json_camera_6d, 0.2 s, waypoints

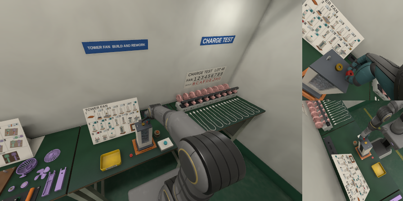R -22 141 677, -1 80 60, -29 -57 77, 13, tips 12 26 104, 20 50 106, 5 53 105. Base. Camera 776, 0 -80 -60
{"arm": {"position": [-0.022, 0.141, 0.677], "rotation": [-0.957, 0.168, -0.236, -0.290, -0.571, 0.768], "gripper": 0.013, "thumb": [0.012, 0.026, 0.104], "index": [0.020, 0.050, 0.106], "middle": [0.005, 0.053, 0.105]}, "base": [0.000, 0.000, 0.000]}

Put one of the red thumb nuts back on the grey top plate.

{"arm": {"position": [-0.022, 0.142, 0.677], "rotation": [-0.997, -0.042, 0.058, 0.072, -0.595, 0.801], "gripper": 0.000, "thumb": [0.014, 0.038, 0.100], "index": [0.018, 0.043, 0.103], "middle": [0.005, 0.046, 0.102]}, "base": [0.000, 0.000, 0.000]}
